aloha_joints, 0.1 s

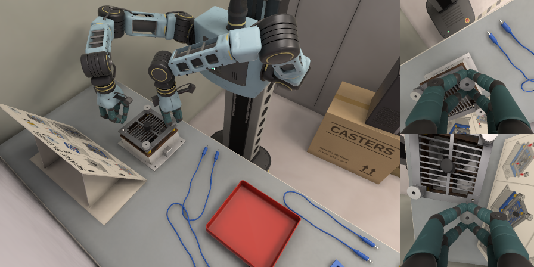R joints 111 38 -97 89 -74 96 -141, 506 -167 138, 0 0 -100, 98 19 0, 0, tips 19 -6 131, 19 6 131, -19 6 131, -19 -6 131. L joints 143 5 -126 97 -35 67 124, 402 -11 138, 0 0 -100, 46 89 0, 0, tips 19 5 131, 19 -7 131, -19 -6 131, -19 7 131. Torso joints 606. Base. Camera 789 454 806, -47 -41 -78, -63 78 -3
[2.502, 0.091, -2.194, 1.690, -0.607, 1.173, 2.166, 0.00, 0.019, 0.005, 0.131, 0.019, -0.007, 0.131, -0.019, -0.006, 0.131, -0.019, 0.007, 0.131, 1.929, 0.662, -1.699, 1.547, -1.293, 1.669, -2.453, 0.00, 0.019, -0.006, 0.131, 0.019, 0.006, 0.131, -0.019, 0.006, 0.131, -0.019, -0.006, 0.131, 0.606, 0.000, 0.000, 0.000]

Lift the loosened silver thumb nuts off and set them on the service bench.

[2.413, 0.225, -2.133, 1.718, -0.765, 1.244, 1.571, 0.00, 0.019, -0.001, 0.129, 0.019, 0.001, 0.128, -0.019, 0.002, 0.128, -0.019, 0.000, 0.128, 1.963, 0.782, -1.725, 1.661, -1.284, 1.669, -2.052, 0.00, 0.018, -0.002, 0.129, 0.019, -0.001, 0.128, -0.019, -0.001, 0.128, -0.019, 0.002, 0.128, 0.606, 0.000, 0.000, 0.000]
